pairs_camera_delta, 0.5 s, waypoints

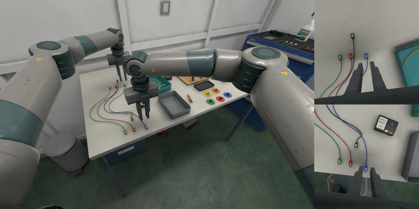R -61 55 608, 0 72 69, 91 -29 31, 21. L -221 -169 848, -2 68 73, 93 -26 27, 21. Camera 528, 0 -73 -68

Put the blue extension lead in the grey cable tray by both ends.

R: position x=-6 y=+38 z=+49 rotation rx=+0.1 ry=-3.8 rz=-3.9 | L: position x=+3 y=+48 z=+37 rotation rx=+0.2 ry=+4.8 rz=+4.5
